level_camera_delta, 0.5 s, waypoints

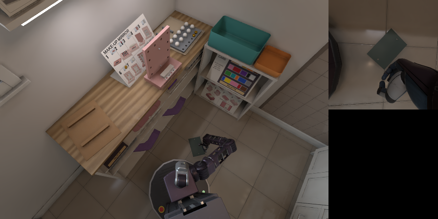R 331 1644 329, 17 61 -78, -13 80 59, 0, tips 14 31 90, 15 48 91, 6 37 62, -9 34 55, -18 33 50. Base. Camera 1817, -3 90 43, 100 4 0

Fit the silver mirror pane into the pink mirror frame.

R500500500501500500500t500500500i500500500m500500500r500500499l501500499 B479498499
